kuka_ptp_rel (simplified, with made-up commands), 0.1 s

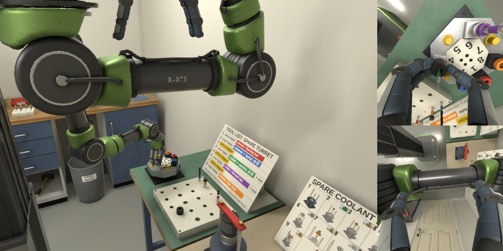R joints 0 79 129 0 111 0, 258 -222 1616, 0 0 -100, 100 0 0, 126, tips 0 -75 146, 12 74 147, -12 74 147. L joints 30 1 89 -8 -51 -168, 470 458 917, 0 -1 -100, 77 64 0, 23, tips 0 20 145, 12 -20 147, -12 -20 146. Torso joints 812. Base. Camera 85 -691 1639, 41 82 -39, 90 -44 0

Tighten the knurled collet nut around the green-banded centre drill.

L: PTP_REL {A1 -0.31, A2 0.08, A3 -0.06, A4 -1.64, A5 -0.43, A6 2.60}
L: GRIP(8.7)
L: SET_thumb({thumb_x 0.0, thumb_y 6.1, thumb_z 2.4})
L: SET_index({index_x 0.0, index_y -5.1, index_z 1.9})
L: SET_middle({middle_x 0.0, middle_y -4.6, middle_z 1.5})
